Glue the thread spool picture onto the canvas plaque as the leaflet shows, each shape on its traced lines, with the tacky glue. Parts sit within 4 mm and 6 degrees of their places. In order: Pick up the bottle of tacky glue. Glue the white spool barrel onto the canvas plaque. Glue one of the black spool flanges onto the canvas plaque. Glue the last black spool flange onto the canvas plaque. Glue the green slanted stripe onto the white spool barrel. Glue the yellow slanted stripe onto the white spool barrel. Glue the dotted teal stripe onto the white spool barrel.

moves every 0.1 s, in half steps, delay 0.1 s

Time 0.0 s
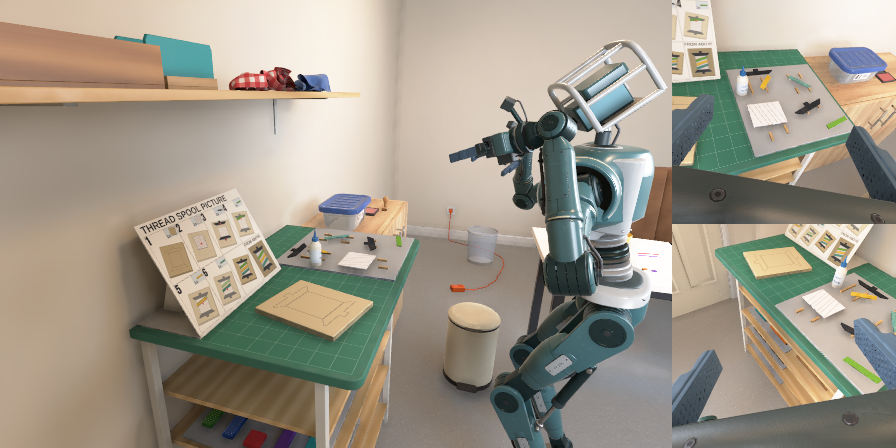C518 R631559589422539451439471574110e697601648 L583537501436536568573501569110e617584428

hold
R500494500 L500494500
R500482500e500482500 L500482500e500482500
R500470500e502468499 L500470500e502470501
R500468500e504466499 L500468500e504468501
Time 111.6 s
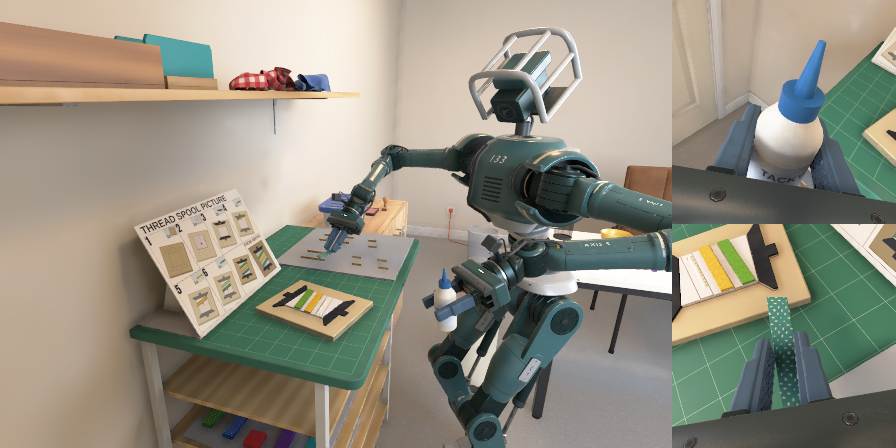C518 R497614535453565440421500561018e557559634 L547597414411538475473500596038e665558405

R495506393500476500500e453490411
R495510393500476500500e460498409
R495512393498478501500e467504407
R496518396500480500500e473518404
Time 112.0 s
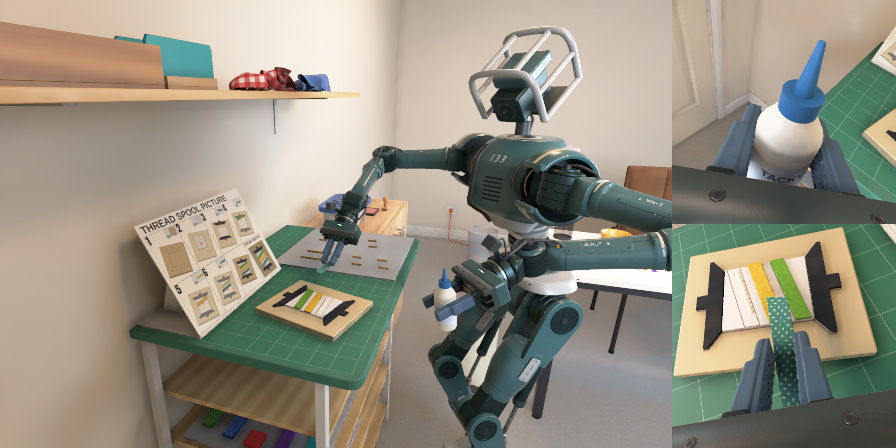C518 R496616512465565433411500546018e547557616 L547596414411538475473500596038e665558405

R496518398500480500500e484530411
R497522408500482500500
R496522420499486502500
R497522441500492500500
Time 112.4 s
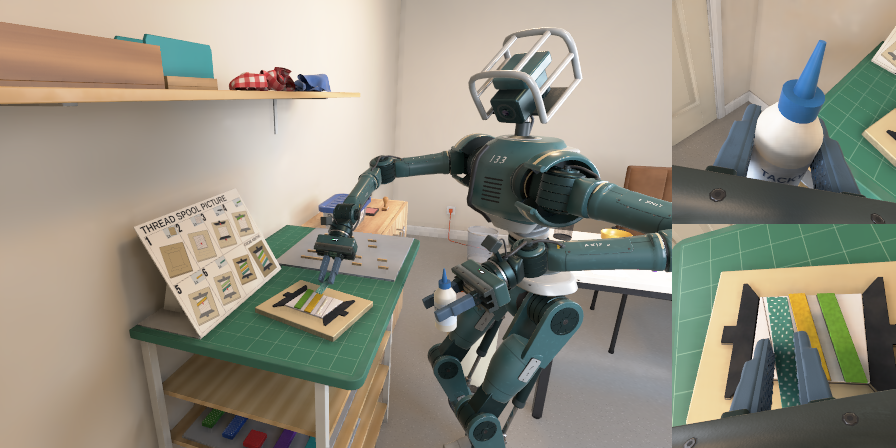C518 R495620491474565428406500534018e543563596 L547597414411538475473500596038e665558405

R497520462500496500500
R498512483
R500504494
hold
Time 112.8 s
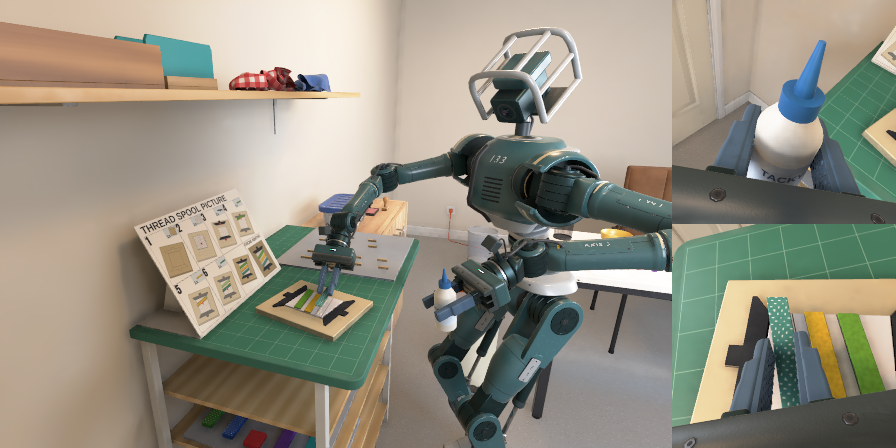C518 R495623484476565428405499531018e544569587 L547597414411538475473500596038e665558405

hold
R501514502
R501526502
R501526502
R500518500
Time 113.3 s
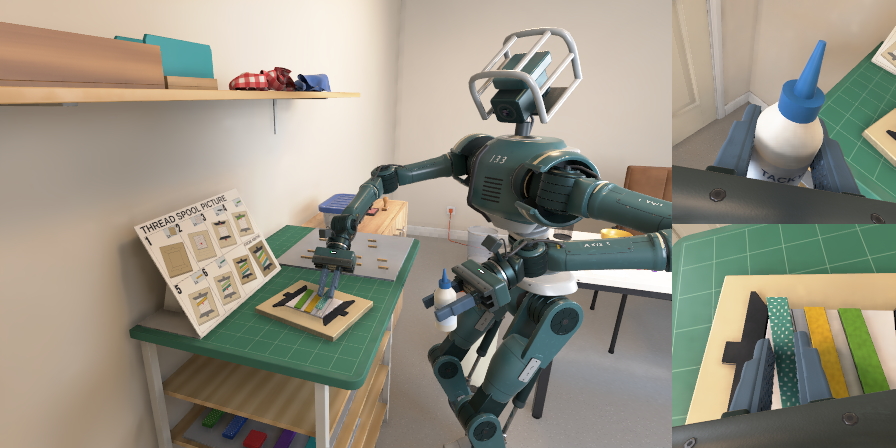C518 R495626484476565428405500531018e544571586 L547597414411538475473500596038e665558405

R500514500
R500512500
R500510500
R500508500
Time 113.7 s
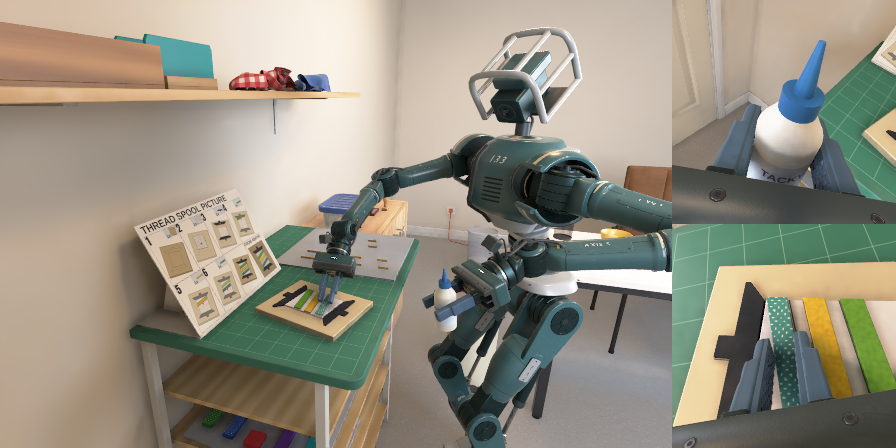C518 R495630484476565428405500531018e545573586 L547597414411538475473500596038e665558405

hold
R500504500501500498510
R500504500501500498505
hold
